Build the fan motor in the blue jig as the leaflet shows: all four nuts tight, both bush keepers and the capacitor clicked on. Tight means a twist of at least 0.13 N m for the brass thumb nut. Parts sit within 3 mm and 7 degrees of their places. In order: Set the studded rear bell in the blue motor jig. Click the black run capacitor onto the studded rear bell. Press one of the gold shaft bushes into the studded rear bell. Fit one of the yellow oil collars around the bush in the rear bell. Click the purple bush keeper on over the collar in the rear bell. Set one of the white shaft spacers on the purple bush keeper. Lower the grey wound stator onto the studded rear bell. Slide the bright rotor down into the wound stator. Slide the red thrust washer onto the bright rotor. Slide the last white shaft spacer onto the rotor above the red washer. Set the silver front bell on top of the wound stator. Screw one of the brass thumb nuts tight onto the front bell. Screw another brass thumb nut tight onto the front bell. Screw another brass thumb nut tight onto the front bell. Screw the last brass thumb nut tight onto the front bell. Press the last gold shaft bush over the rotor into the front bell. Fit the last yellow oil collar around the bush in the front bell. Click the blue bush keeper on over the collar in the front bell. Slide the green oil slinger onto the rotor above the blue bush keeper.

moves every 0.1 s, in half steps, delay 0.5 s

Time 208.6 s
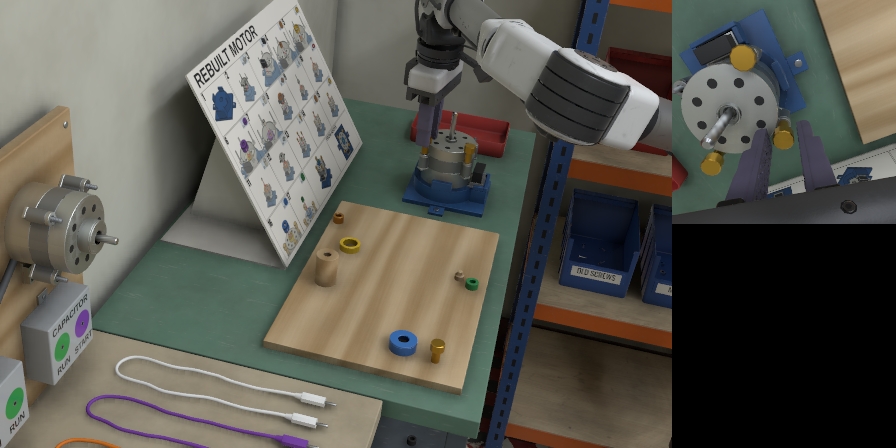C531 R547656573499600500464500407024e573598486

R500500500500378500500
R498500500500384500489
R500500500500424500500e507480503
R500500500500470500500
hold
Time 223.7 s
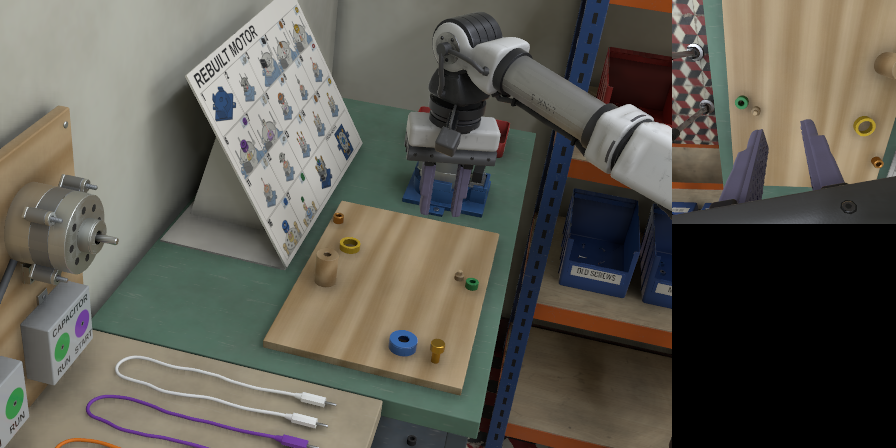C531 R545651506499600500400499494030e609607447

R499548427500468500500
R499554454500474500500
R500552474498480500500
R500544490498488500500
R500532498
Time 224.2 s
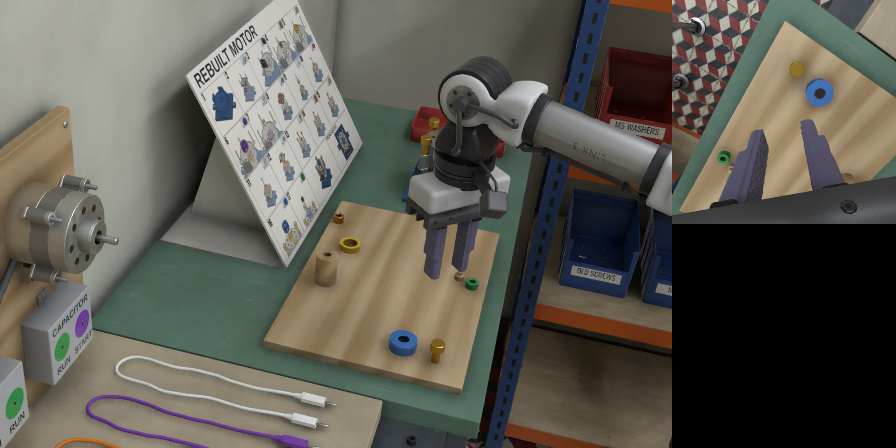C531 R544654476500600500415500448030e624608440

R500518500
hold
hold
hold
R498512500
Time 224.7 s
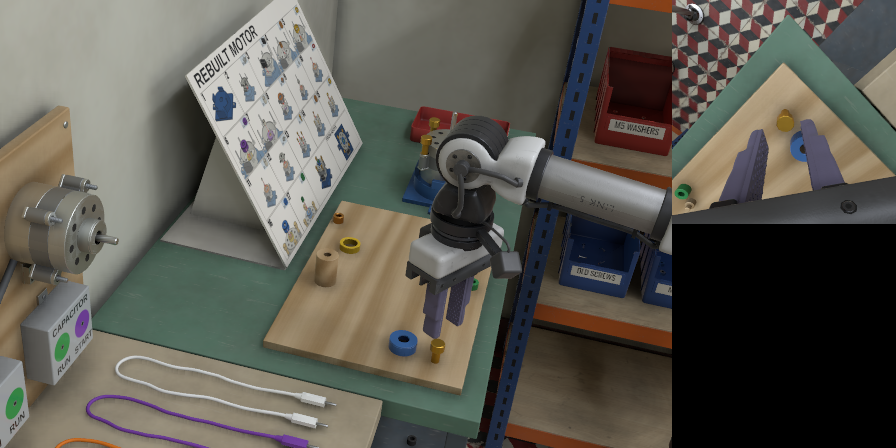C531 R544667467500600500426500433030e629614438

R498524500
R498528502
R500522502
R500514500
R500508498
hold
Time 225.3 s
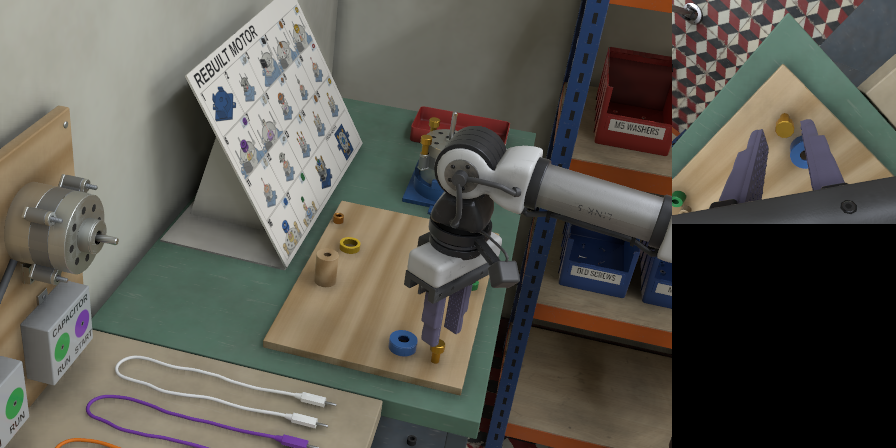C531 R543670467500600500426499433030e629615438

hold
R500500500500500500482
hold
hold
hold
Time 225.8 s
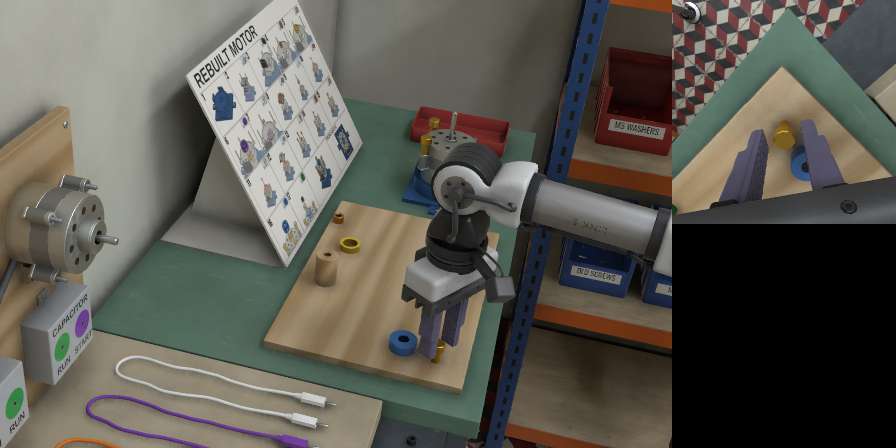C531 R543674467500600500426500433030e628618438

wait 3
R500500500500500500495
hold
hold
R500480502500498500500
R502458502500494500500
R504434510500488500500
R505418521500480500500
R510410549500472500500
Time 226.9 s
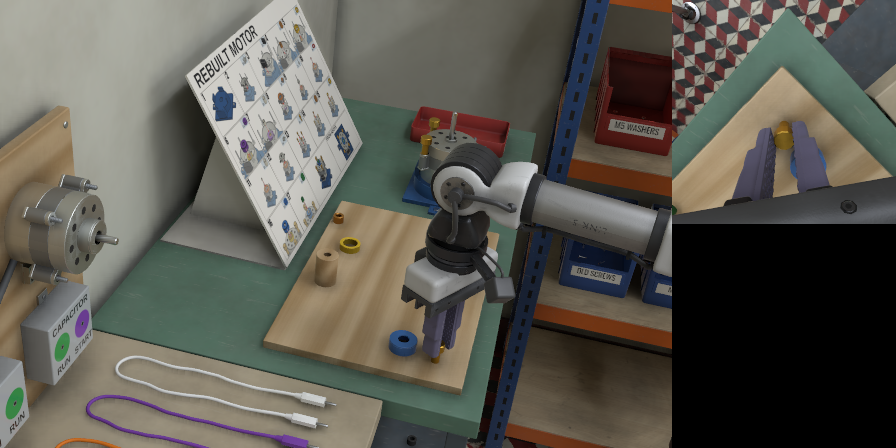C531 R543674467500600500426500433017e628618438

R516412576500466500500
R522430600500460500500
R524450614502454500500
R526470623502452498500
R526482627502450498500
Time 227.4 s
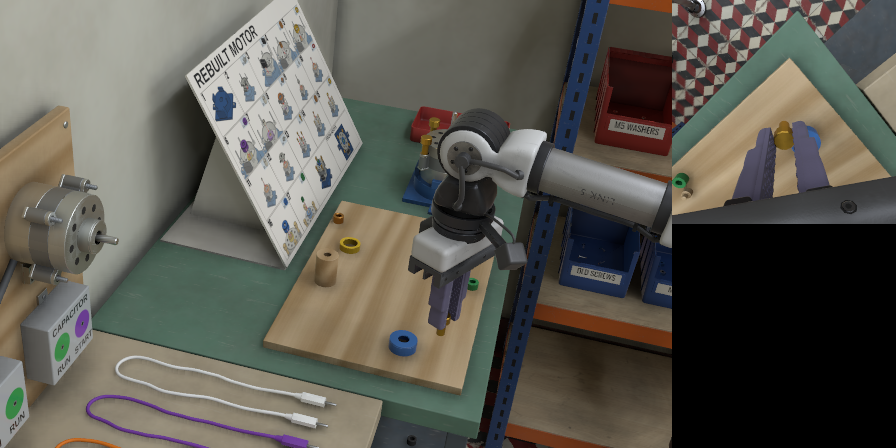C531 R544662469499600500431499427017e628611439

R529492629500448500500e446482527
R529498629500446500500e432500529
R527502629502446500500e422508533
R526500627502446500500e418506543
R527500629500446500500e415498552
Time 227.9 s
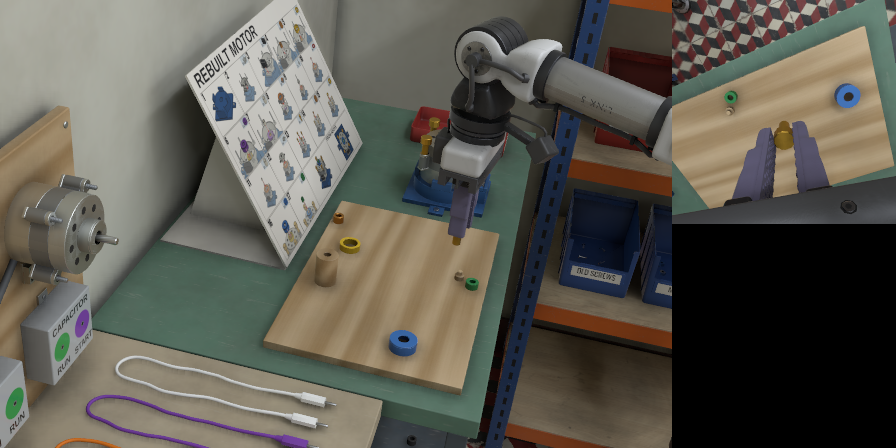C531 R549646494499600500462499407017e623597444

R529500629500446500500e409502565
R526500627500448500500e408502573
R526500627502450500500e412504583
R526500625502454500500e413510593
R527502621500458500500e424504597
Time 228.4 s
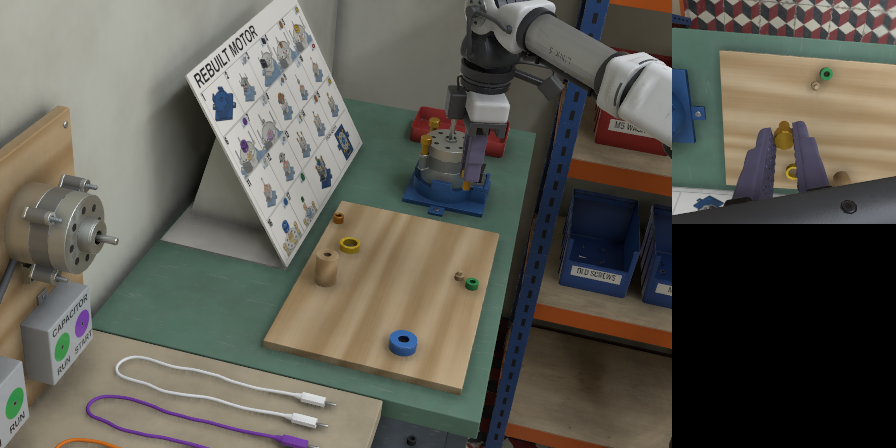C531 R556645528499600500508500400017e606595453

R524504610500464500500e442492594
R519506596500470502500e449506587
R516516574500476502500e458518569
R511528557502482500500
R507532533502488500500
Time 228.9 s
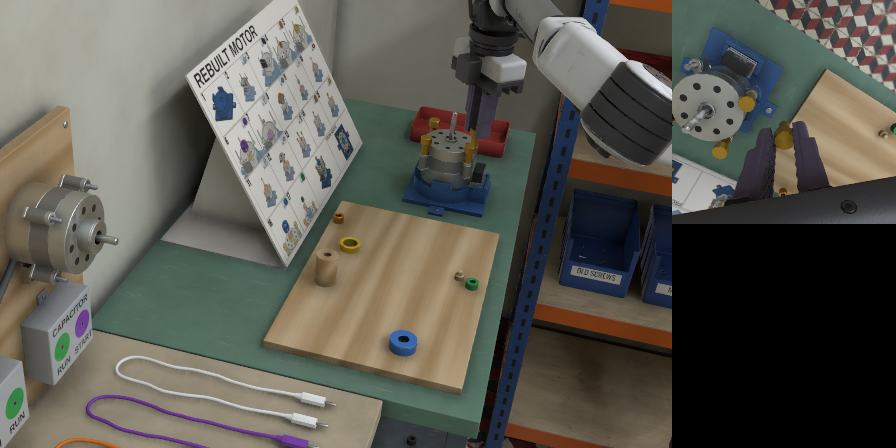C531 R563645561500600500550500414017e583595473

R504528514
R500516502500498500500
R500506500
hold
hold
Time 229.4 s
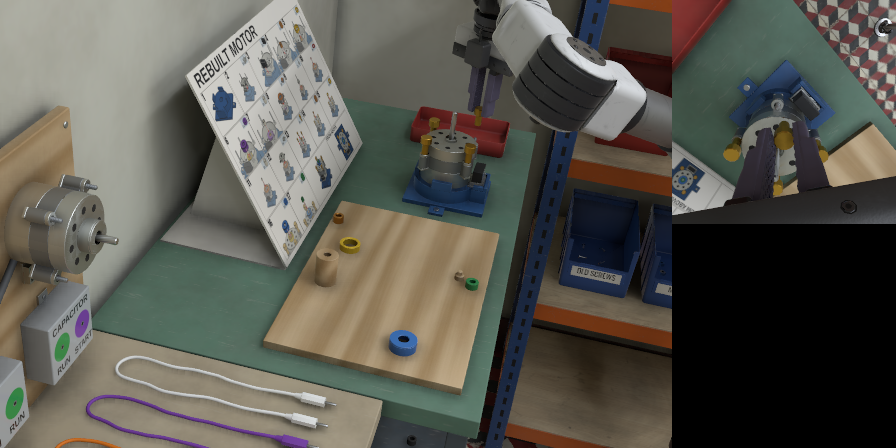C531 R568648584499600500570500429017e570596494

R500504498
R497508496
R497514496
R500516498
R500516498
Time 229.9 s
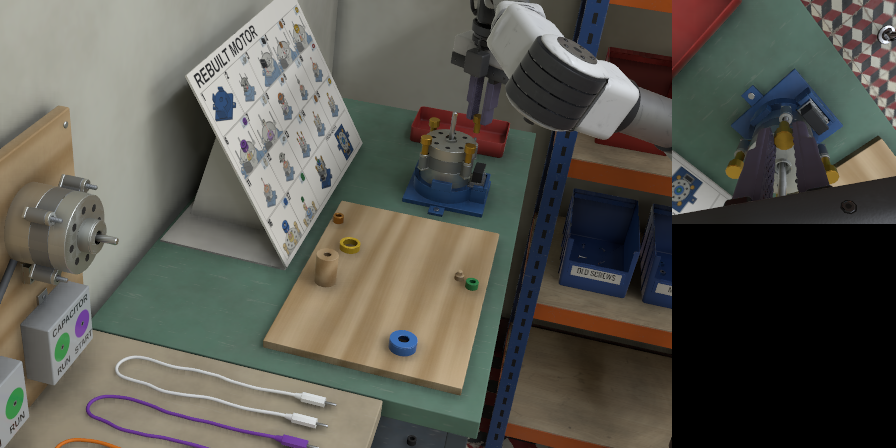C531 R569652586500600500572500431017e569597496

R500512500
hold
hold
hold
R500500500500548500500
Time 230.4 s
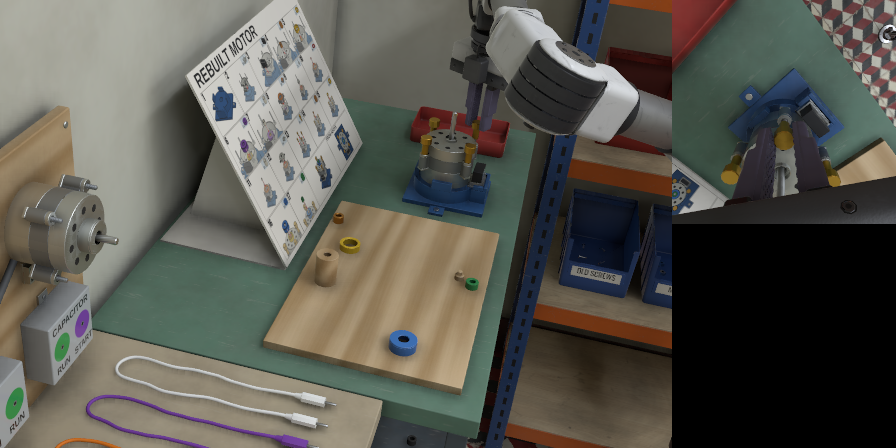C531 R568655585499600500572500431017e569598495

R500500500500598500500
R500500500500622500500
R500500502500624500500e485546504
R498500502500624500500
R498500502500626500500
R498500502500626500500
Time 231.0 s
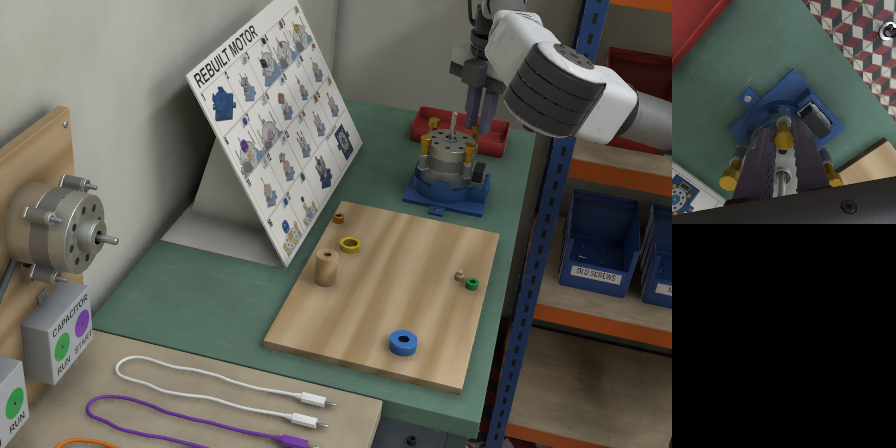C531 R568656585500600500564500423017e569600495

R500500502502620500500e500502500
R501500504502592498500
R501500504500562500500
R501500504500544500500
R501500504502540500500
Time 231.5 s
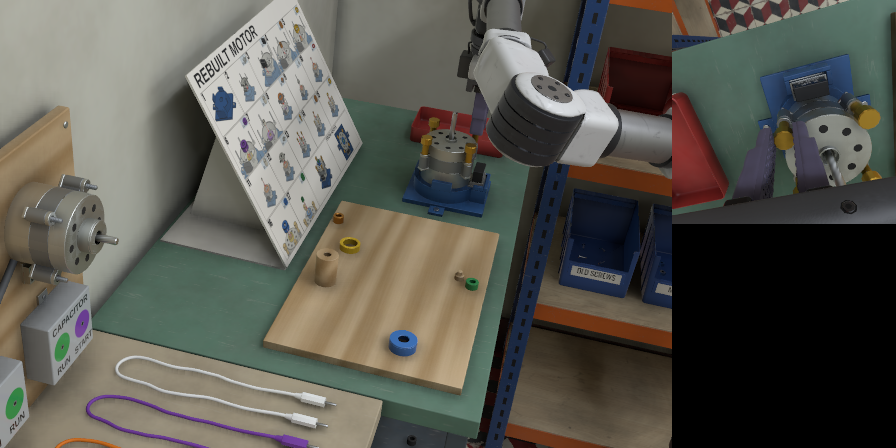C531 R568656585499600500460499408017e565610496

R501500504502542500500
R501500504502548500500e504488497
R501500504502574498500e504484499
R501500504500602498500
R501500504500620500500e500498502
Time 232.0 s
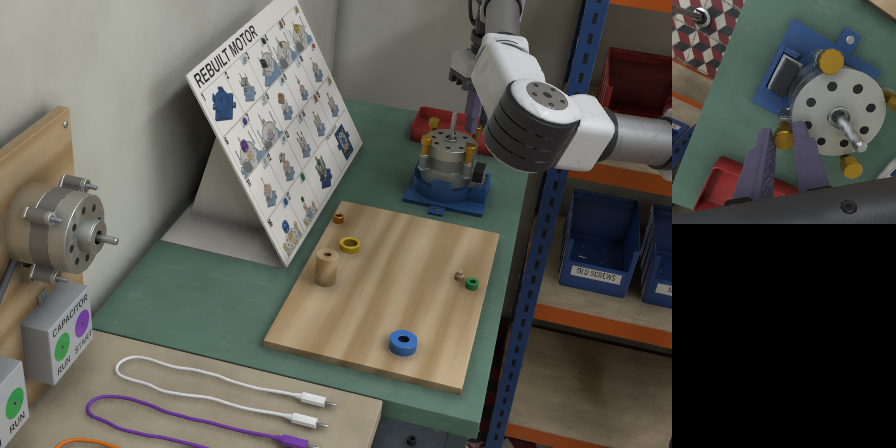C531 R568656584499600499409499459017e565612496

R503500504502624498500e502494500
R503500504502626498500
R503500504502626498500e500500500
R503500504500626498500e500496500
R503500504500624498500
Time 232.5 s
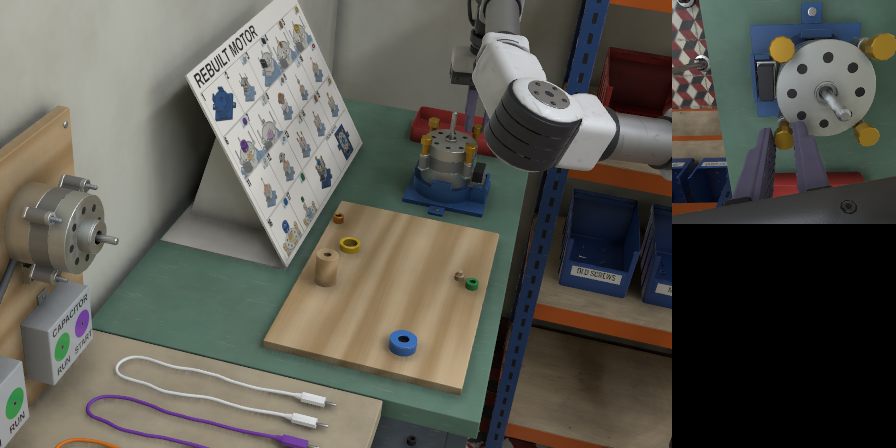C531 R568656584499600499401499517017e565612496

R505500503500624498500e500496500
R505500503500624498500
R504500501500626500500e498506502
R502500502500626498500e500498500
R502500502500626498500e500498500
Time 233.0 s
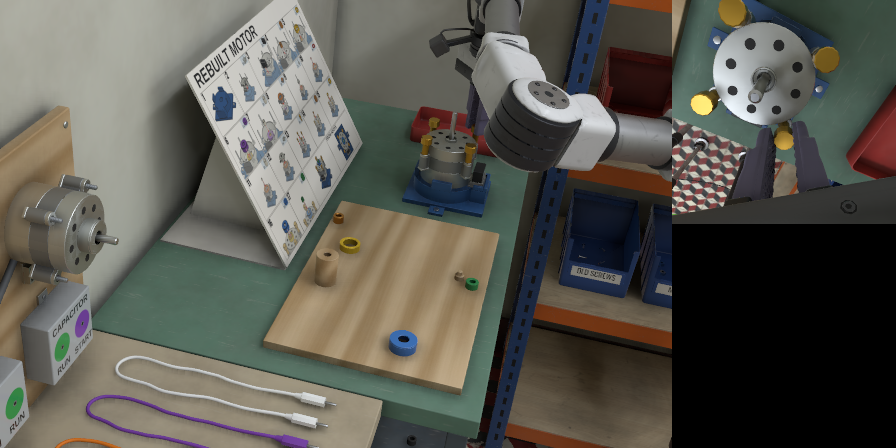C531 R568656585499600500471500596017e565611496

R502500502500608498510
R502500502500526500507
R502500500500436500500
R502500500500388500500
R500500500500376500500
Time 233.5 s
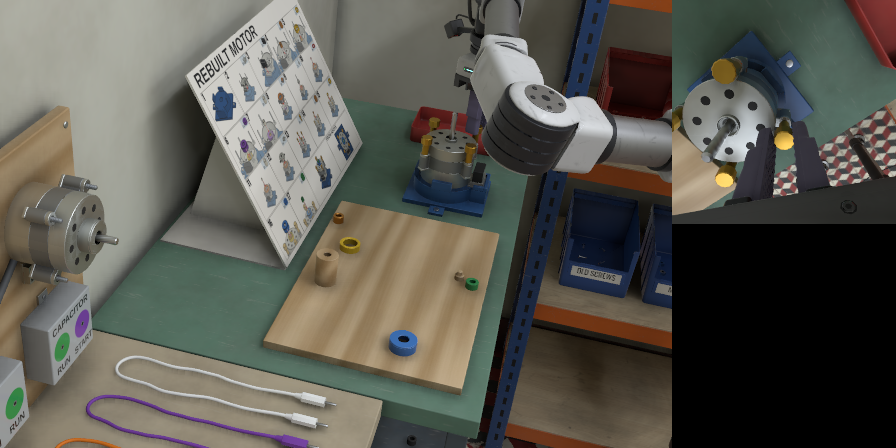C531 R568656585499600500573501569017e565612496

R500500500500374500500
R500500500500376500500
R500500500502376500500
R498500500500376502500
R500500498500376500500e512470498
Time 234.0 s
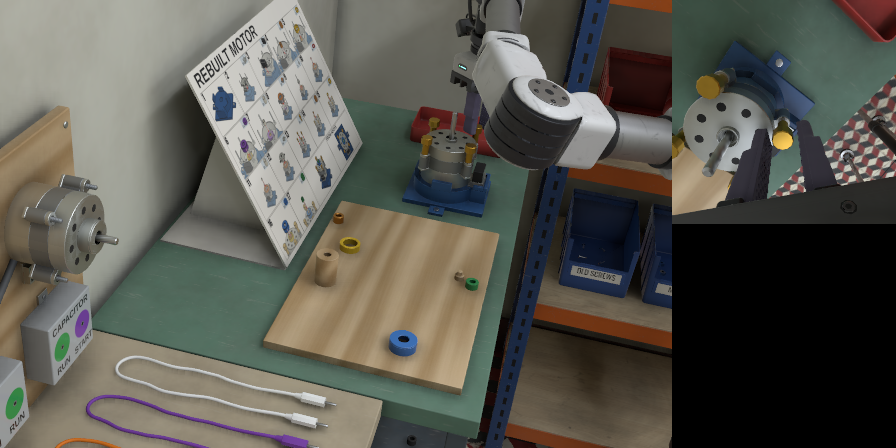C531 R568656585499600500574501567024e565610496

R500500500500376500500e504490499
R500500500500376500500e500502498
R500500500500378500500e498504500
R500500500500378502500e502494500
R500500500500376502500e500502498
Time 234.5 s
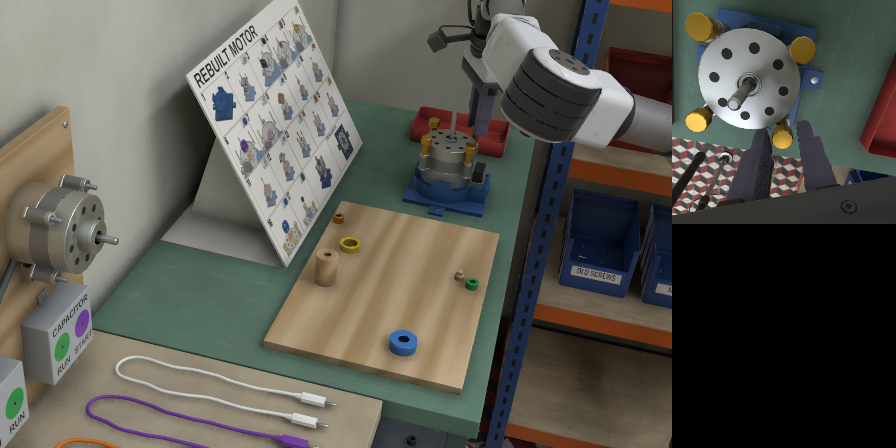C531 R568656585499600500473500596024e568600495

R500500500500376500500
R500502500500376500500e500502498
R500500500500376500500e500500500
R500500500500376500500e496514499
R500500500500376502500e500500500
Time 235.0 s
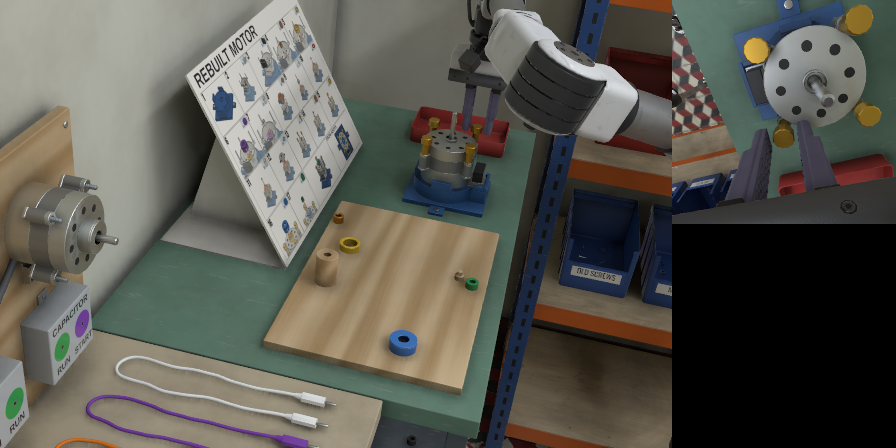C531 R568656585499600500402499520024e569598495

R500500500500376502500e500500500
R500500500500376500500e502494500
R500500500500376500500e502496500
R500500500500376500500e500500500
R500500500500378500500e504490499
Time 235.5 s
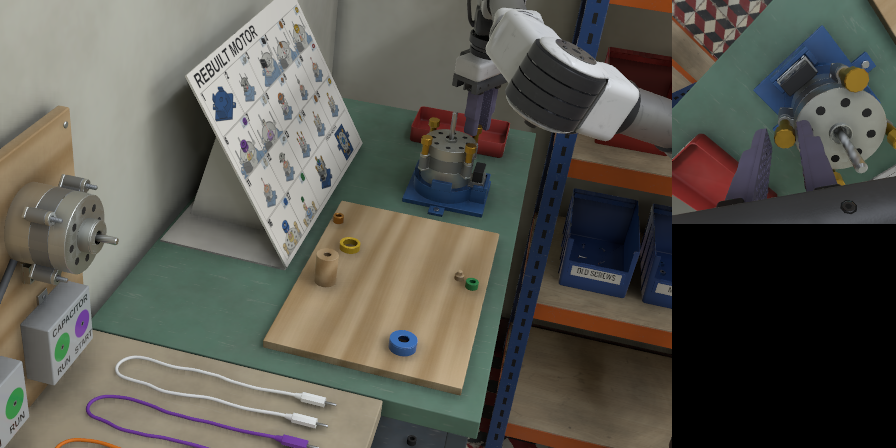C531 R568656585500600500438500421024e569598495

R500500500500378500500
R500500500500384500489
R500500500500424500500
R500500500500470500500e502494500
hold
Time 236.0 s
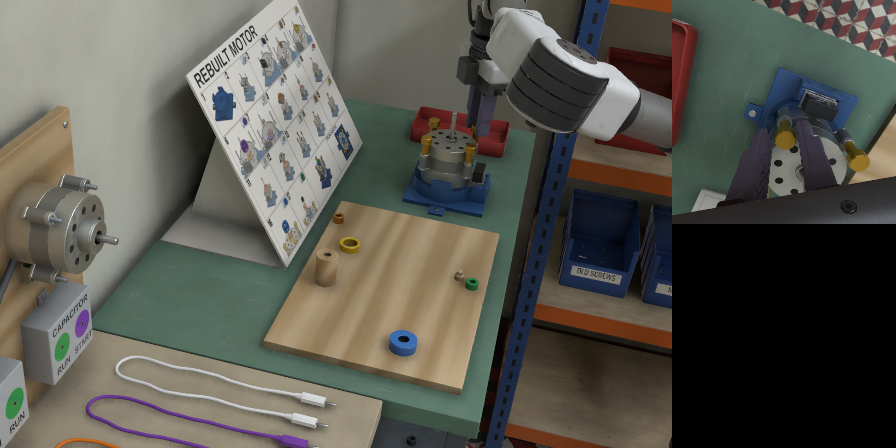C531 R568656585499600500542500409024e569598495

hold
hold
R500500500500500500495
hold
hold
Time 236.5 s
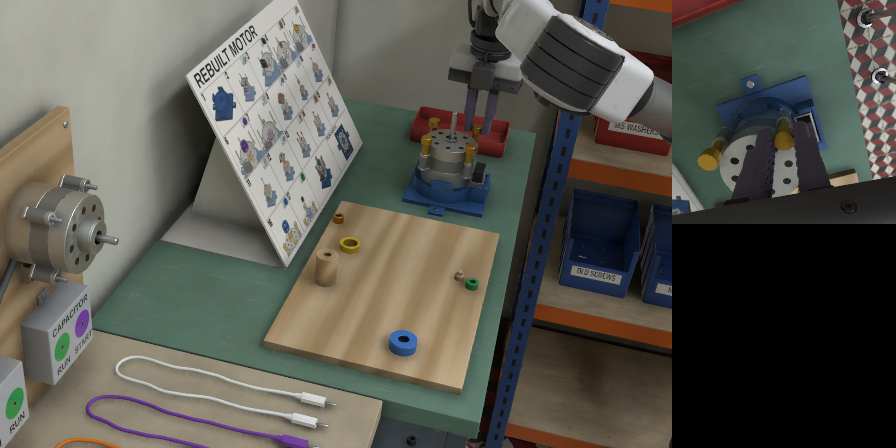C531 R568656585499600500593501464017e572591495

R500500500500548500500
R500500500500598500500
R500500500500622500500
R500500500500616500500
R498500500500590500500e486540500
R498500500500562500500
R498500502500544500500
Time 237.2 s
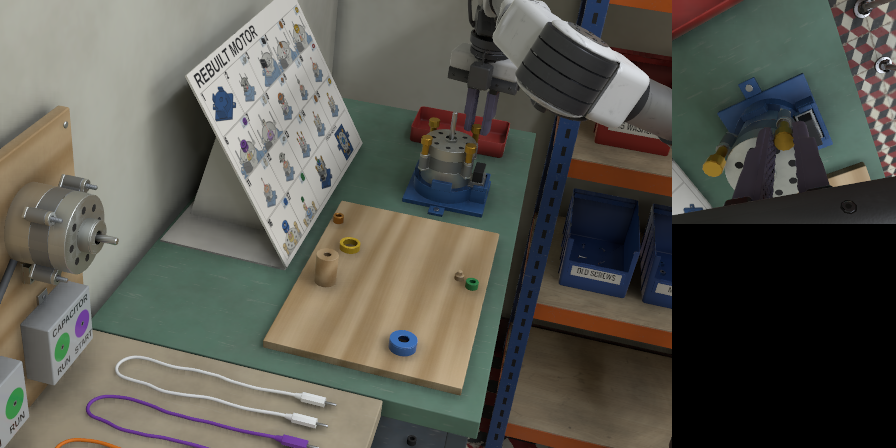C531 R568656585499600500583500445017e571593495

R500500502500540500500
R500500502500540500500
R500500502500546500500
R500500502500574500500
R500500502500604498500
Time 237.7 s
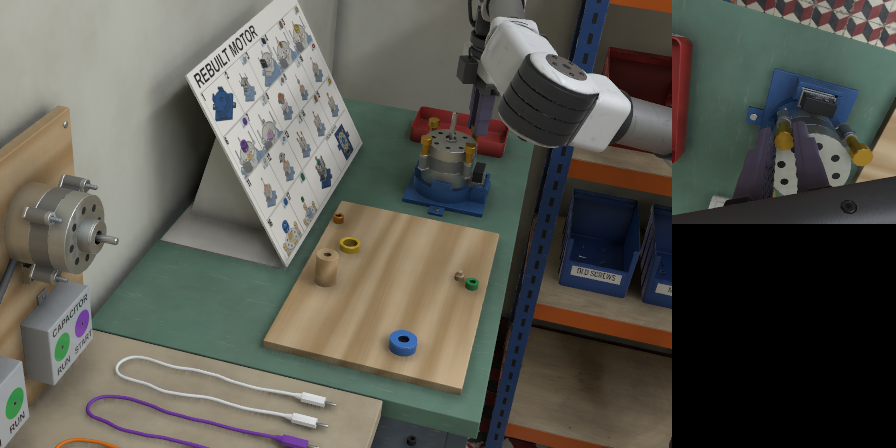C531 R568656585499600500518500402017e568603495

R500500502500618498500
R500500502500622500500
R501500504502624500500e496514503
R501500504502618498500e500500500
R501500504502590498500
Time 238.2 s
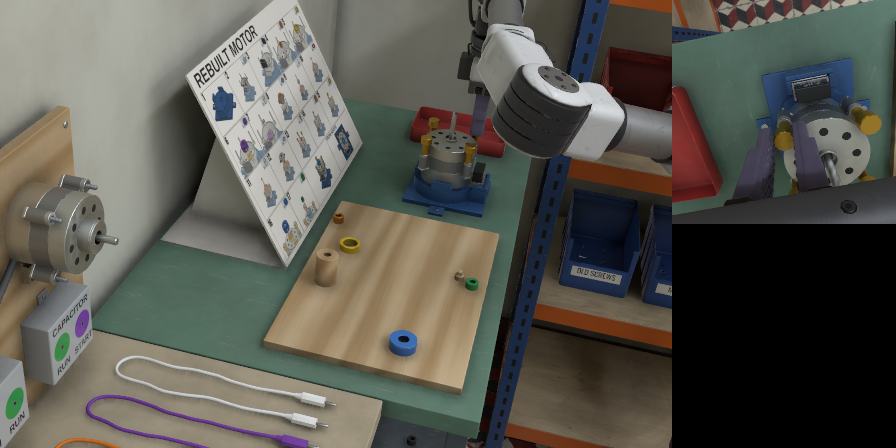C531 R568656585499600500468500405017e566606495

R501500504502562500500
R501500504502546500500
R503500504500540500500
R503500504500540500500e500496502
R503500504502546498500e505480495
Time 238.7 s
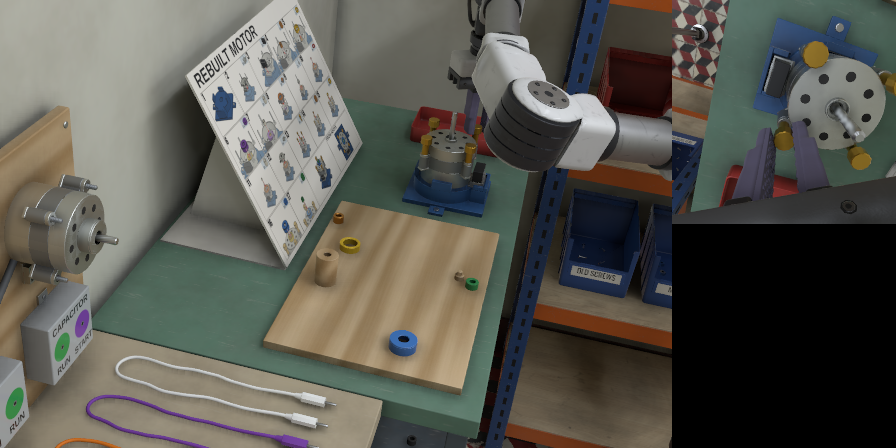C531 R568656584499600500402499481017e565611496

R503500504502574498500
R503500504500602498500
R503500504500618498500e500496500
R503500504502622498500
R503500504502624498500e498506502
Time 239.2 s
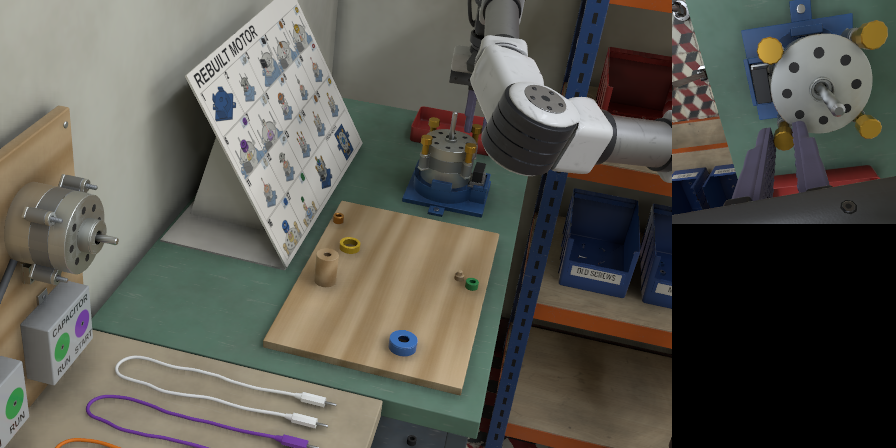C531 R568656584499600500402499522017e565613496

R503500504500624498500e500496500
R505500503500624500500
R505500503500624500500e498504502
R504500501500624498500e502492500
R504500501500624498500
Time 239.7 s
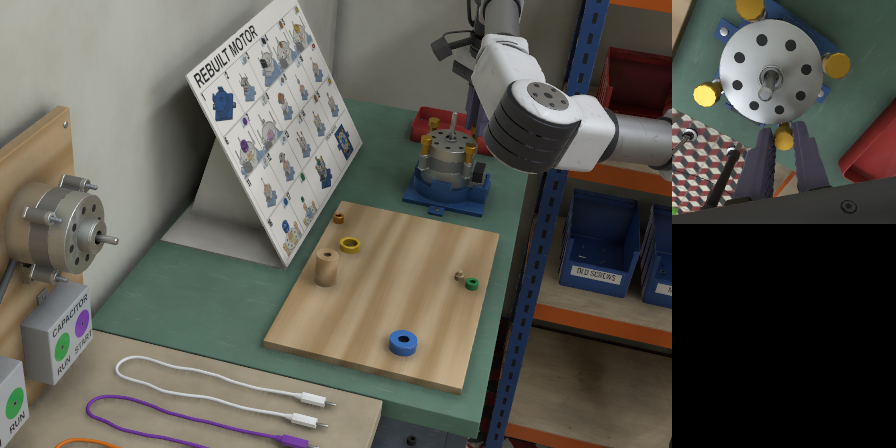C531 R568656585499600500460500591017e565612496

R502500502500624498500
R502500502500612498510
R502500502500558498507
R502500502500498500500
R502500500500466500500
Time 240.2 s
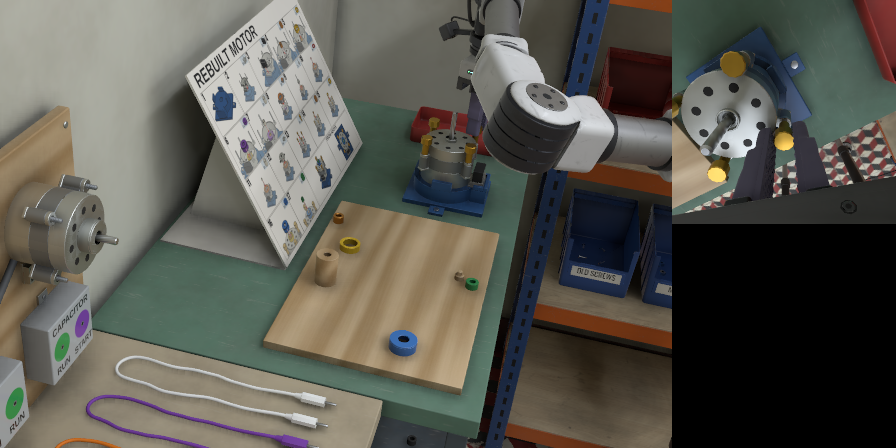C531 R568656585499600500563501578017e565612496

R500500500500458500500
R500500500500458500500
R500500500500454500500
R500500500500426500500
R500500500500396500500
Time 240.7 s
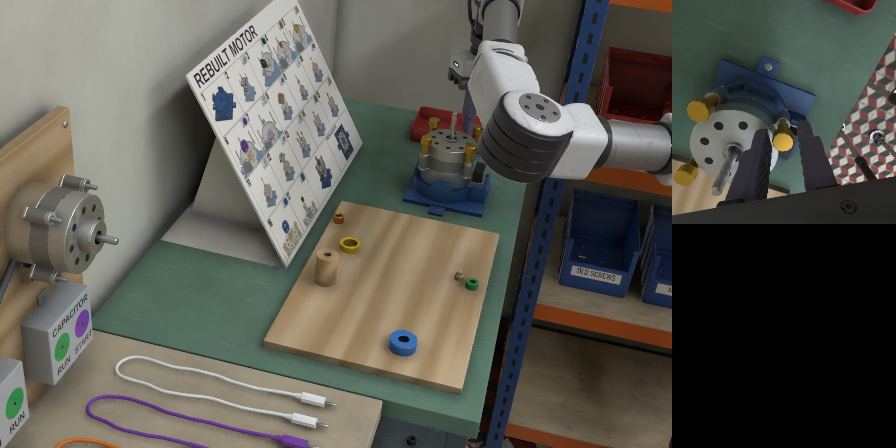C531 R568656585499600500593501536024e564616497

R500500500500380500500
R500500498500378500500
R500500500500376500500
R500500500500376500500
R498500500500376502500e515454496
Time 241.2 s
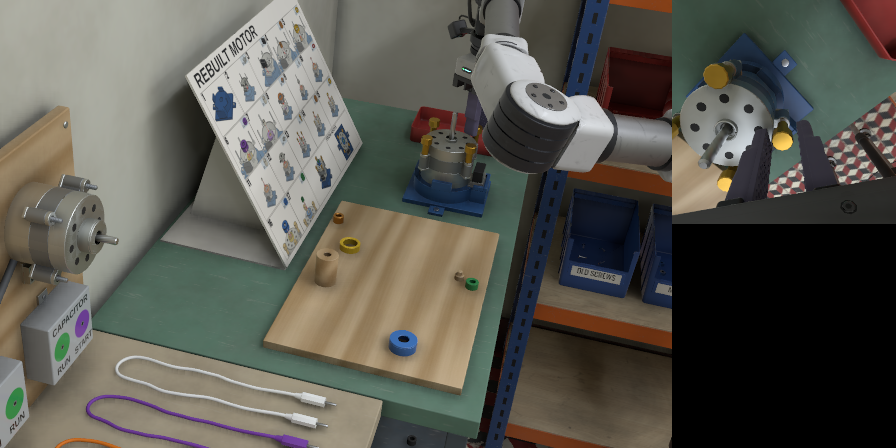C531 R568656585499600500563501578024e565612496

R500500498500376502500e510474496
R500500500500376500500e504490497
R500500500502376500500e504494497
R500500500500378502500e500500498
R500500500500378500500
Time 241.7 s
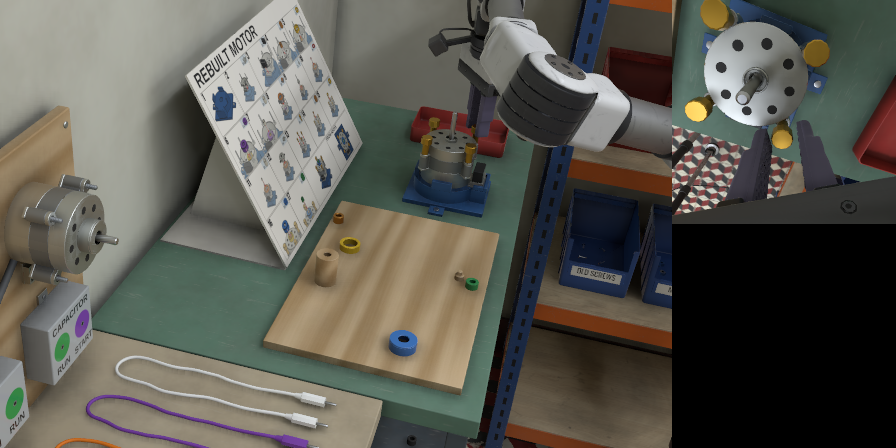C531 R568657585500600500460500592024e567603495

R500500500500376500500e498504500
R500500500500376500500e500502500
R500500500500376500500e496512501
R500500500500376502500e502496500
R500500500500376502500e500502500
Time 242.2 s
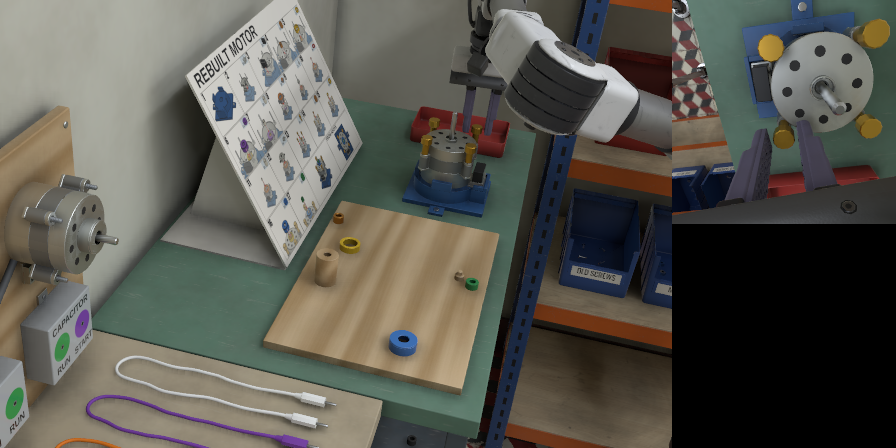C531 R568657585499600500400499506024e569598495

R500500500500376500500e502496500
R500500500500376500500e500500500
R500500500500376500500e500500500
R500500500500378500500e502494500
R500500500500376500500e500500500
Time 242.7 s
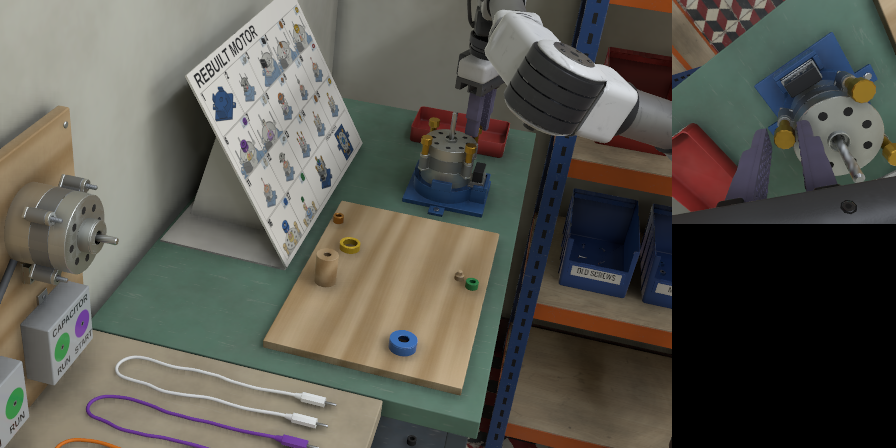C531 R568657585499600500450500414024e569599495

R500500500500376500500e504488501
R500500500500384500489
R500498500500426500500e508478501
R500498500500470500500
hold
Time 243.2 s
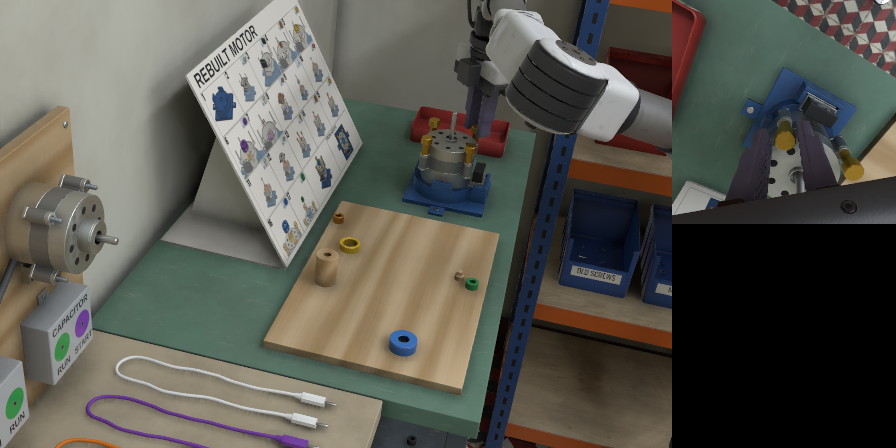C531 R568657585499600500554501416024e569598495

hold
hold
R500500500500550500495
R500500500500598500500
R500500500500622500500
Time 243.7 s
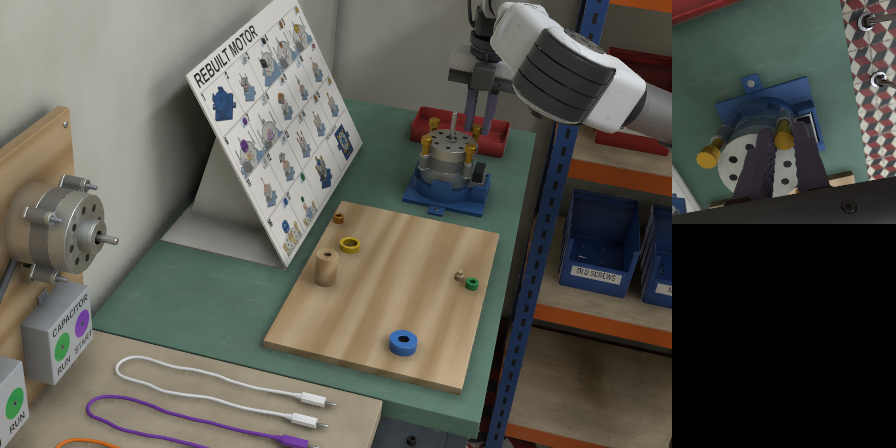C531 R568656585500600500595501467017e571595495

R500500500500624500500
R500500502500624500500e485546504
R500502502500624500500
R498502502500624498500
R498502502500624498500
R498502502500624500500
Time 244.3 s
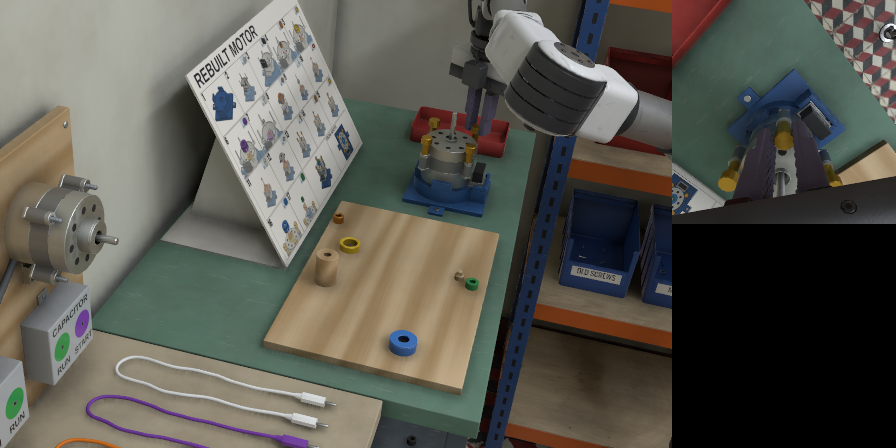C531 R568656585499600500564501423017e569600495

R500502502502624500500e498508502
R501502504502624500500
R501502504500626500500e496510503
R501502504500626500500e500494502
R501500504500624500500
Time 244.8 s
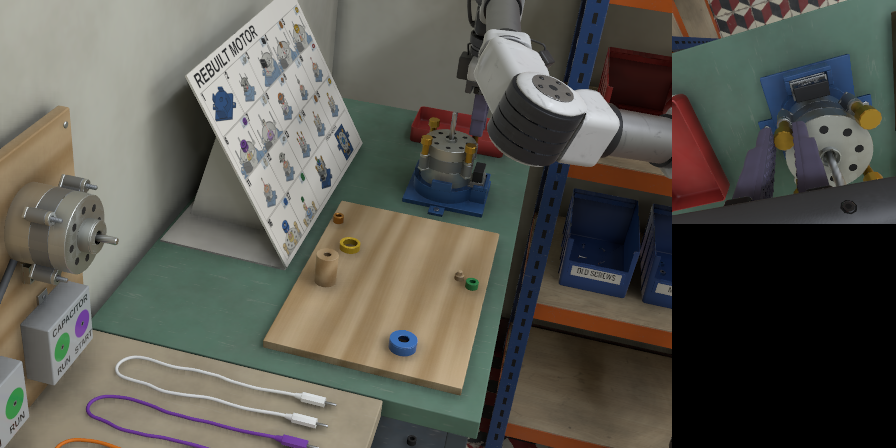C531 R568656585500600500460500408017e565610496

R501502504502624500500e498508502
R501502504502624498500e502494500
R503500504502624498500
R503500504500624498500e498506500
R503500504500626498500e500494502
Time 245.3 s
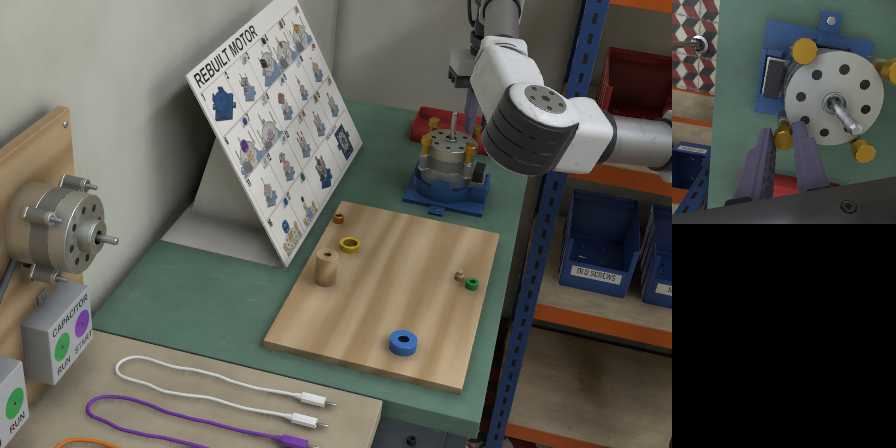C531 R568657584499600499400499495017e565612496

R503500504500626498500
R503500504500624498500e498502502
R503500504500624498500e500494500
R502500502500624498500
R502500502500624500500e498508500
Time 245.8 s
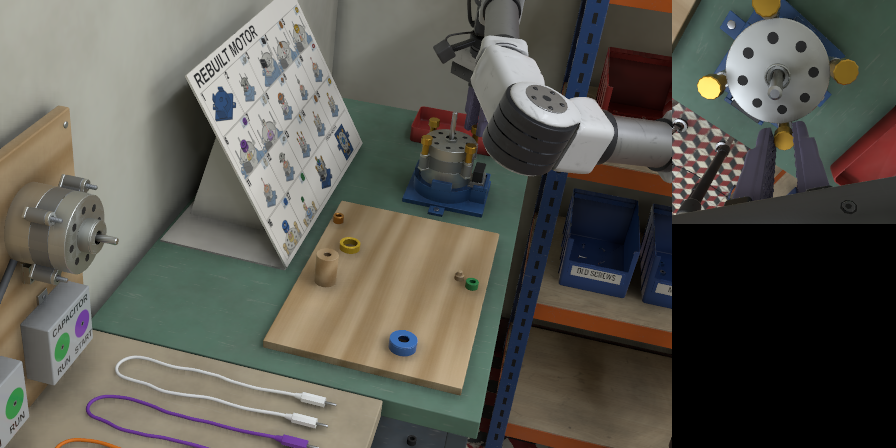C531 R568657585499600500450500587017e565613496

R502500502500624498500e502492498
R502500502500608500510
R502500502500526500507
R502500502500438500500
R502500502500388500500
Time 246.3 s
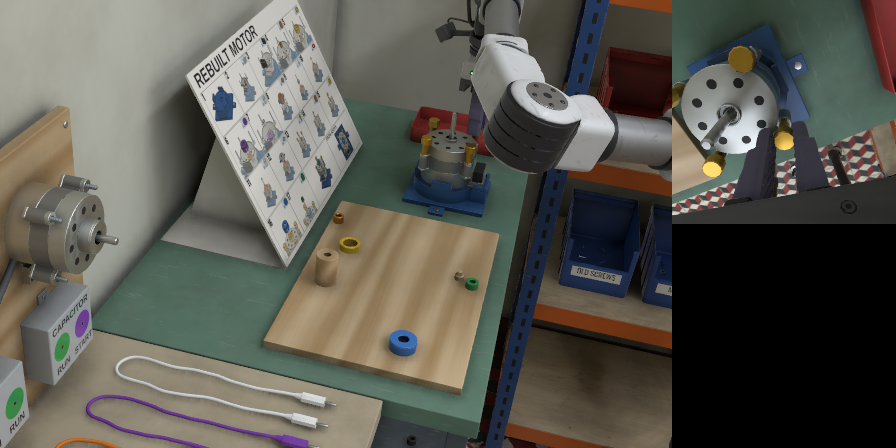C531 R568657585499600500555501583017e565612496

R500500500500376500500
R500500498500376500500
R500500498500376500500
R500500500500376500500
R498500500500376500500
